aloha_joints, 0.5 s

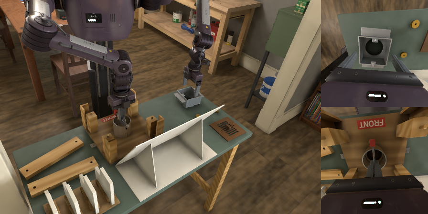R joints 84 2 -115 94 -65 -7 -18, 355 45 108, 0 0 -100, -34 94 0, 1. L joints 69 111 -116 122 -45 -15 15, 184 452 96, 0 0 -100, 98 21 0, 102. Torso joints 851. Base. Camera 1190 -80 846, -73 27 -62, 28 96 8
[1.199, 1.944, -2.026, 2.126, -0.794, -0.266, 0.254, 0.93, 1.471, 0.029, -2.006, 1.644, -1.139, -0.131, -0.311, 0.01, 0.851, 0.000, 0.000, 0.000]

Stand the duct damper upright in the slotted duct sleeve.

[1.199, 1.944, -2.026, 2.126, -0.794, -0.266, 0.254, 1.00, 1.464, 0.028, -2.010, 1.636, -1.136, -0.133, -0.308, 0.00, 0.851, 0.000, 0.000, 0.000]
